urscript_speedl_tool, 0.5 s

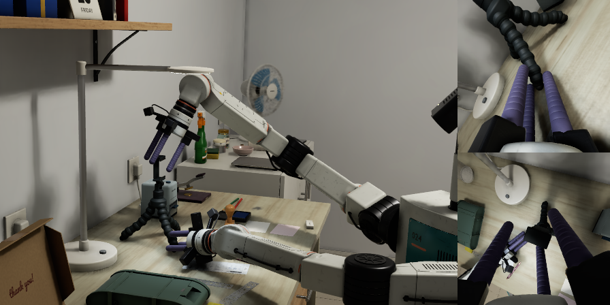R -194 380 1717, -44 87 -20, -69 -20 69, 70. L -133 592 1638, -66 28 70, 73 48 50, 31. Camera 1372, 1 20 98, 100 -3 0

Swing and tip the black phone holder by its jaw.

speedl(in_tool([-0.001, 0.001, 0.000, 0.00, 0.00, 0.00]), a=5) # right
rq_move(206) # right
speedl(in_tool([0.000, 0.000, 0.000, 0.00, 0.00, 0.00]), a=5) # left
rq_move(203) # left
